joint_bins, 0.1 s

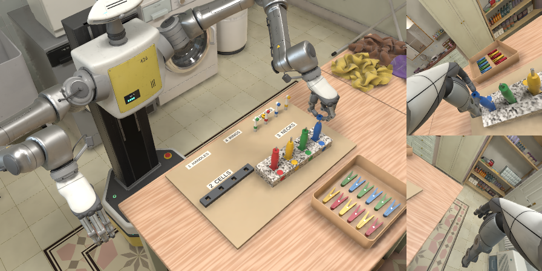R joints 47 96 -19 100 -95 82 -149, 553 -453 249, 0 0 -100, 98 -17 0, 104, tips 9 -10 133, 25 112 135, 7 113 135, -11 113 131. L joints 108 75 -112 107 69 -43 67, 730 325 158, 7 -1 -100, -100 0 -7, 8, tips 17 -32 122, 18 -64 124, 7 -48 73, -11 -45 65. Torso joints 620. Base. Camera 1128 -572 1076, -51 45 -73, 70 71 -6

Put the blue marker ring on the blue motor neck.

128 128 128 128 128 128 128 255 128 128 128 128 128 128 128 128 128 128 128 128 127 128 128 128 127 128 129 0 128 128 128 128 128 128 128 128 128 128 128 128 128 128 128 128
